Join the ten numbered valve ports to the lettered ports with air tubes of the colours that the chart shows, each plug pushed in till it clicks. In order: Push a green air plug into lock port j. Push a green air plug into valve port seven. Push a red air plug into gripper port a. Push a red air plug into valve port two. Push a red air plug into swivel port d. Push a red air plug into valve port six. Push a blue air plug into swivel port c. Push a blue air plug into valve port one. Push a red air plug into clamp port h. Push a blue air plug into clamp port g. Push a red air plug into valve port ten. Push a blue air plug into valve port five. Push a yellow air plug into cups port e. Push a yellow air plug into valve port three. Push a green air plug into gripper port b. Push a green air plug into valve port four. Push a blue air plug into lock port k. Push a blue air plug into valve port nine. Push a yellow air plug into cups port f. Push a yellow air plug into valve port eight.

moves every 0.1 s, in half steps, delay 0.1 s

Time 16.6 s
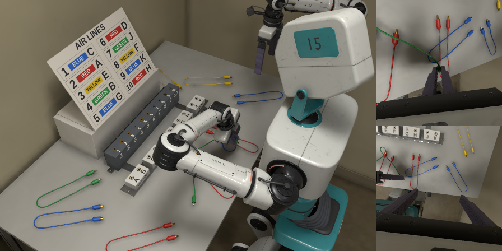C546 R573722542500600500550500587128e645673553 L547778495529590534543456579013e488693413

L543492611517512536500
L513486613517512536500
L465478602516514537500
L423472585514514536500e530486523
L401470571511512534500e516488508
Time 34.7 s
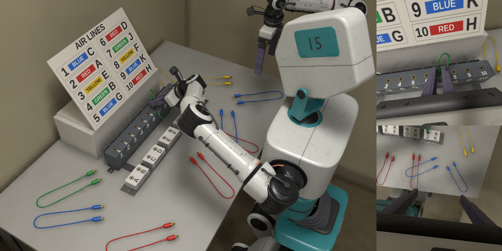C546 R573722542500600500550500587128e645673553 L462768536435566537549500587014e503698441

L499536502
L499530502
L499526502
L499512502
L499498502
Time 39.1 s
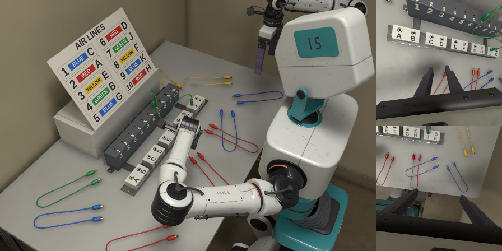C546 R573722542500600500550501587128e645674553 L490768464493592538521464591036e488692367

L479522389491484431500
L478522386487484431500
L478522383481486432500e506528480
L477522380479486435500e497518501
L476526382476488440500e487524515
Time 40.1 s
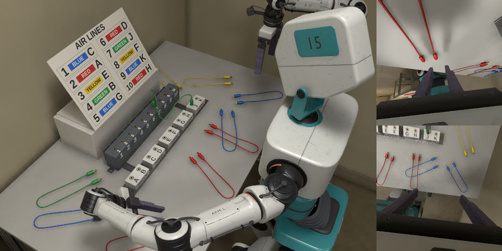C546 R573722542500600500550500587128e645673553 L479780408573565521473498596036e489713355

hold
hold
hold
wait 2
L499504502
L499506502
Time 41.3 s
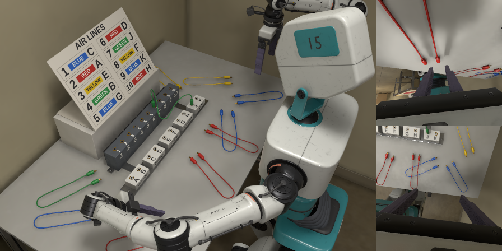C546 R573722542500600500550500587128e645673553 L480784408574564520473500596036e489714356

L514544505500498500500
L508536503
L502526501
L500514500
hold
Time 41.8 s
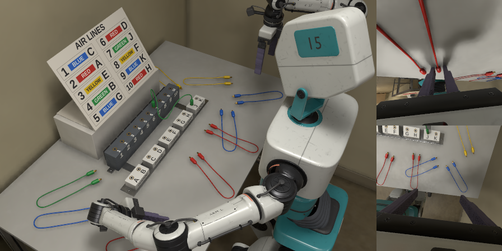C546 R573722542500600500550500587128e645673553 L482793409574564521472500596024e489718356

L500508500500498500477
hold
hold
L501508498499500502500
hold
hold
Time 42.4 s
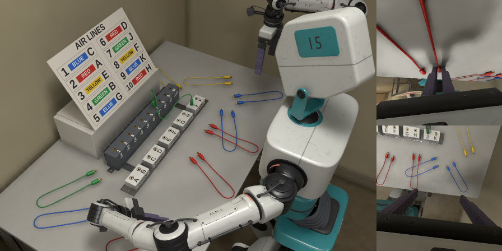C546 R573722542500600500550500587128e645673553 L482793409574564522471500596014e489718356

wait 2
L500478500501500506500
L497450505505502513500
L483430522515506532500
L469428539522508546500e530458455
L461440551523512555500
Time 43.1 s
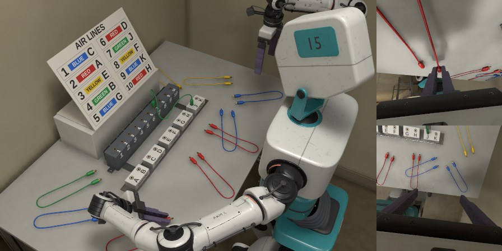C546 R573722542500600500550500587128e645673553 L480784411565572524474491596014e492714350

L457456556523514559500
L453466558519516561500
L453470558515516563500
L454474556511518566500
L456476554507518565500
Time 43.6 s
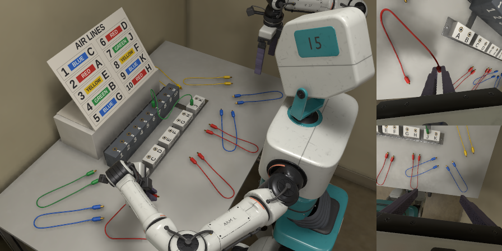C546 R573722542500600500550500587128e645673553 L468772426522592533501465594014e498707343

L453480558502518564500e498482506
L451484561498518564500e489476519
L450488563493518563500
L449498564490518564500
L451522561488514560500
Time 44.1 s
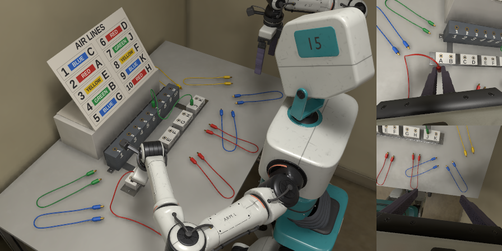C546 R573722542500600500550500587128e645673553 L456767442472590534537477590014e495703347

L458546551487512551500
L475556529493508532500
L490552510
L498534499
hold
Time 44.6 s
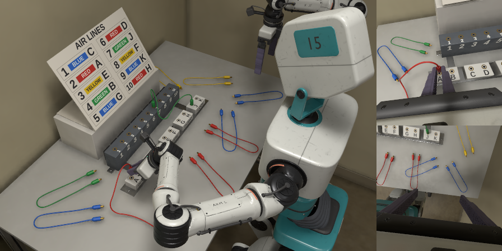C546 R573722542500600500550500587128e645673553 L447777454444576532550500587014e488705360

hold
hold
hold
hold
hold
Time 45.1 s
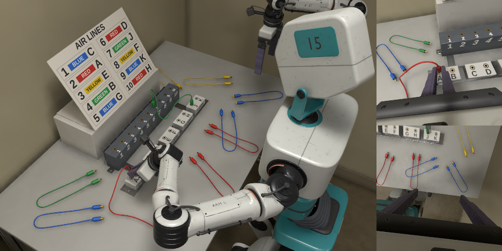C546 R573722542500600500550500587128e645673553 L447778453444577532550499587014e488705360

L499510497
L498518496
L498520499
L500516500
hold
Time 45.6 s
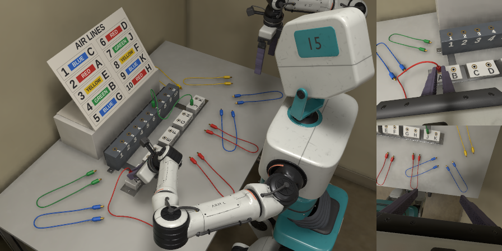C546 R573722542500600500550500587128e645673553 L447781453444577532549500587014e488707360

hold
L500506500
hold
L500508500
L500516500
L500524500e497500508
L500530500498500499500e495504511
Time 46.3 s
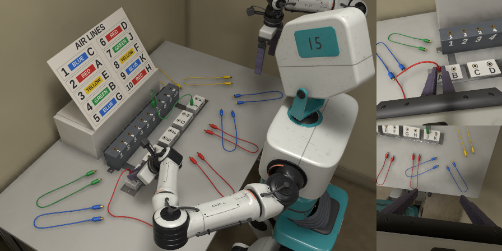C546 R573722542500600500550500587128e645673553 L447782453444576532549500587014e488707360

L500534500
L501528498
L501526498
L501512498
L501496498
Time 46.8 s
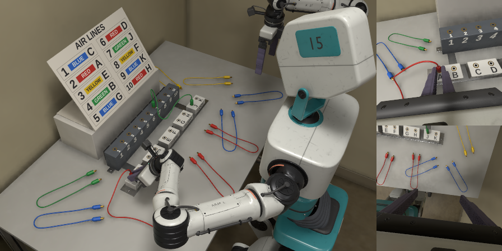C546 R573722542499600500550500587128e645673553 L447784453442575532549500587014e487708361

L500494500
hold
hold
hold
L500500500
hold
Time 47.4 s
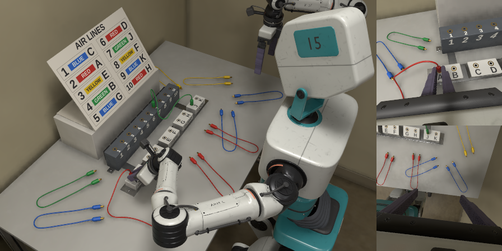C546 R573722542500600500550500587128e645673553 L447784453444577532549500587014e487707361

hold
hold
L500500500500500500514
hold
hold
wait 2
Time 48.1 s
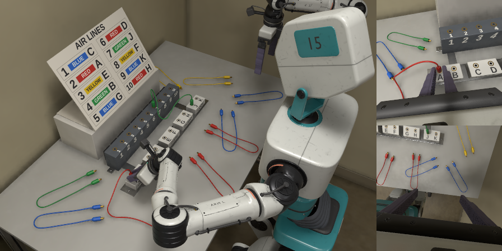C546 R573722542500600500550500587128e645673553 L447784453444577532549500587027e487707361

hold
L501498498
L511478491
L524450480498500499500
L534432465489498485500e518480471
L539428454478500465500e514484480
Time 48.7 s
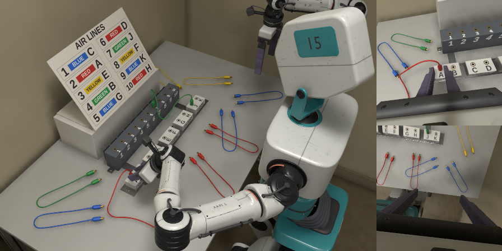C546 R573722542500600500550500587128e645673553 L450776450445578530549501587028e489705357

L544448443471502451500e507482493
L550480427466502443500
L551506421463502441508
L550522420462502438500
L547530421462502438500
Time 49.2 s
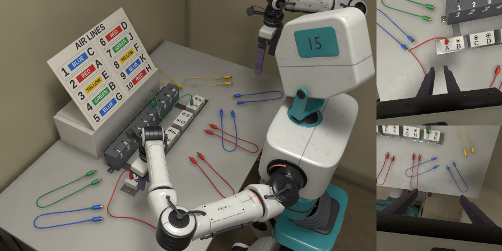C546 R573722542500600500550500587128e645673553 L462769431489599504551502586028e491701356

L545534419462502438500
L546534418464502439500
L549534415466502440500
L545532419468502447500e486528527
L537530431475502459500e490522522
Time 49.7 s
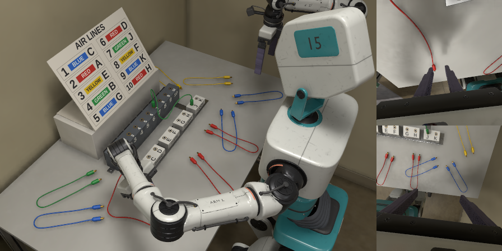C546 R573722542500600500550500587128e645673553 L475778409543586472554500584036e486706364

L525520452484502474500e495516511
L512508479492500490500e498512503
hold
L500500500500500500500
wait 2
L506518495500500500488
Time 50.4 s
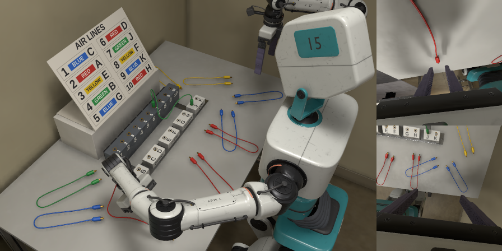C546 R573722542500600500550500587128e645673553 L479781401556574464554500584036e485710367

L511538491
L511546491
L509544494
L507538497
L501526498
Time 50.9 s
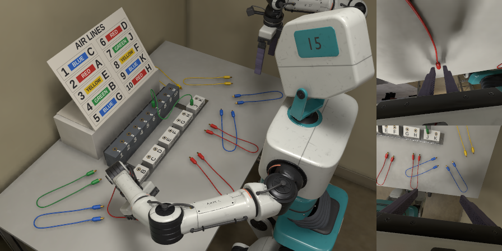C546 R573722542500600500550500587128e645673553 L482790399557574464554500584024e485714366

L499514502
hold
L500506500
L500506500502500501476
hold
hold
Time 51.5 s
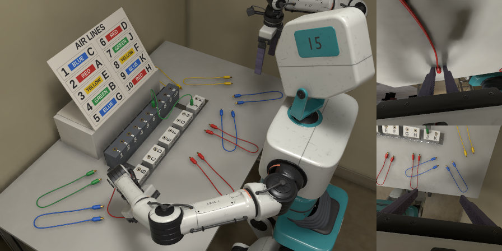C546 R573722542500600500550500587128e645673553 L482793399556574463554500584024e484716367

hold
hold
hold
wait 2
L499476502501500503500
L498446511504500508500
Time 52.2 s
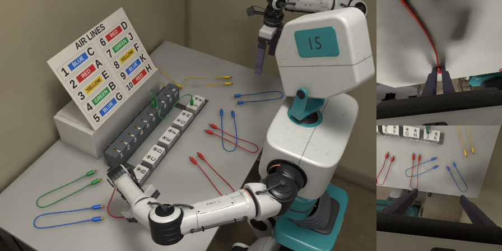C546 R573722542500600500550500587128e645673553 L482793399556574464554500584014e485715366

L490424537511500520500e510454482
L482420562515500527500e508450491
L472430587520500535500e505456503
L466446603525498541500e502458516
L464454609526498547500
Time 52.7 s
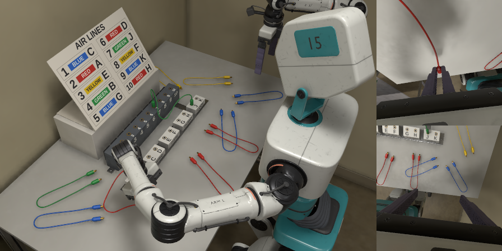C546 R573722542500600500550500587128e645673553 L478775411539588473554502584014e486705364

L465454612529498549500
L462456612531498550500
L457460609531498550500
L448468608531500550500
L440474606533500551500e499484523
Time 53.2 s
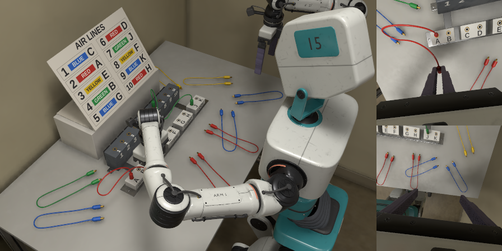C546 R573722542500600500550500587128e645673553 L468763442495600499552504586014e487696369

L430482602533498551500
L424488601532498549500
L421494598530500545500
L420498596527500542500
L425506589525500539500
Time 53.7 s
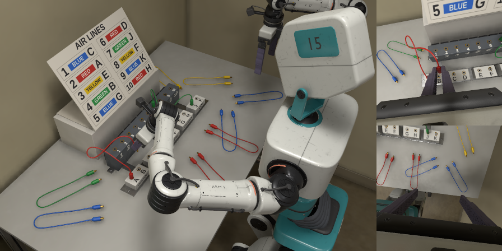C546 R573722542500600500550500587128e645673553 L449758470452584526549501587014e485695378

L434518579520500531500
L456536550512500518500
L478546521e494522523
L492532504
L497512498
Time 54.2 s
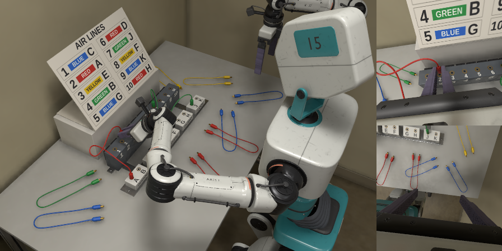C546 R573722542500600500550500587128e645673553 L436764487435567537549499587014e482702389

hold
hold
hold
L498508499
L499518497
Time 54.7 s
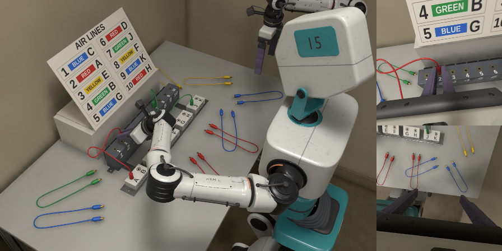C546 R573722542500600500550500587128e645673553 L435766487435567537549500587014e482703390

L499520497
L498514499
L500510500
L500508500
hold
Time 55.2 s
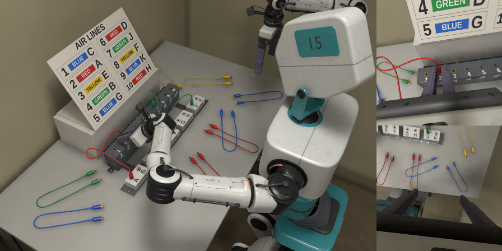C546 R573722542500600500550500587128e645673553 L435769487435566537549500587014e482705390

hold
L500514500
L500524500
L500532500
L500536500
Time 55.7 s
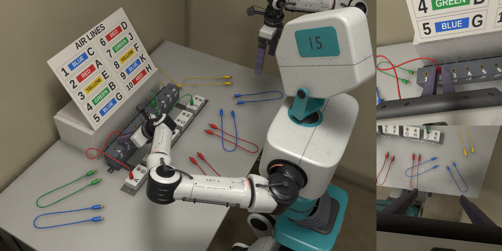C546 R573722542500600500550500587128e645673553 L435770487434566537549500587014e482705390

L500530500
L501528498
L501514498
L500498500
L500496500
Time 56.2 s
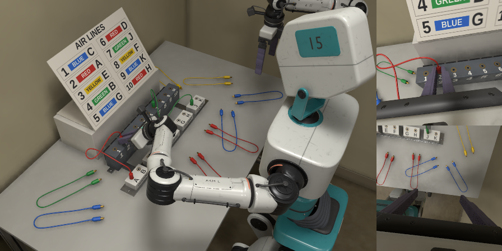C546 R573722542500600500550500587128e645673553 L435771487434565537549500587014e482706390

hold
hold
hold
L503496499500500500514
hold
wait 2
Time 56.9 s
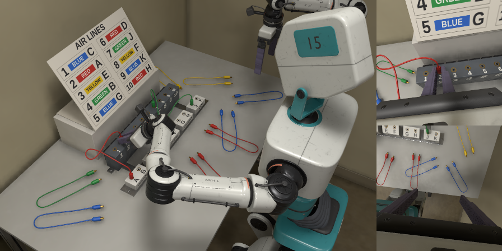C546 R573722543500600500550500587128e645673553 L435771487435567536549500587014e482706390

hold
hold
L501498498
L517478490
L540458481
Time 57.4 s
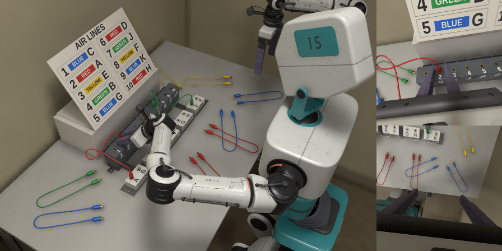C546 R573722542500600500550500587128e645673553 L435770487435567537549500587028e482705390

L569452477498500499500
L595460475498500496500
L611482479498500496500
L619504485498500496508e505480518
L619516489500496493500
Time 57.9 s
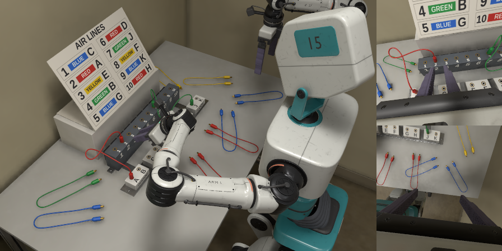C546 R573722542500600500550500587128e645673553 L456760481437568536549499587028e483699384

L609520492507490490500
L583520496522476481500
L557516498536462472500
L542514499543456469500
L536514500543456469500
